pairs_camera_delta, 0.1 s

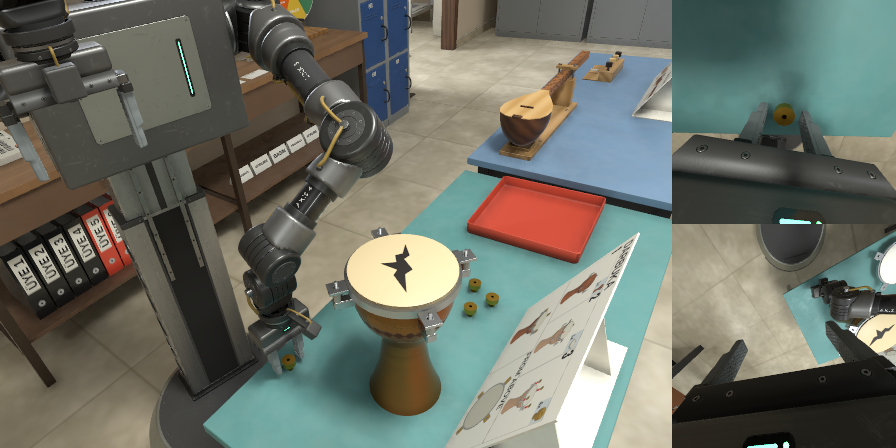R -305 -89 595, 10 82 57, 79 -41 45, 110. L -96 271 954, 10 82 57, -75 43 -49, 44. Base. Camera 780, -10 -82 -57

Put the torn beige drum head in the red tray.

R: position x=+0 y=+0 z=+0 | L: position x=-2 y=-25 z=-18 rotation rx=+0.0 ry=-0.1 rz=+0.0
